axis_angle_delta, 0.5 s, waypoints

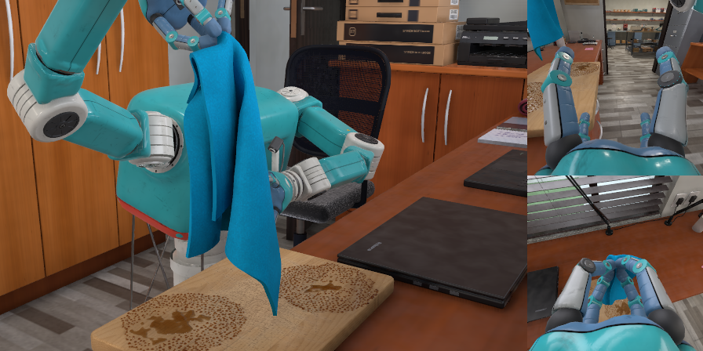R 543 -612 373, 85 -23 -47, -51 -59 -63, 3, tips 0 -8 121, 9 0 122, 0 8 122, -8 0 122. L 377 -358 81, -10 -100 2, -70 8 71, 126, tips 0 73 123, 73 0 123, 0 -73 123, -73 0 123. Camera 952 -1126 399, -54 80 -27, 83 56 0

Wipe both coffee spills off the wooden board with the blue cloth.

right position: 0.0 0.0 0.0; rotation: 0.55 0.66 -0.52 0.4; gripper: 0.0; thumb: 0.0 2.8 -2.5; index: -4.0 0.0 -4.4; middle: 0.0 -3.9 -4.2; ring: 3.9 0.0 -4.3
left position: 0.1 0.0 -0.6; rotation: -0.31 -0.28 -0.91 0.5; middle: 0.0 0.0 0.0
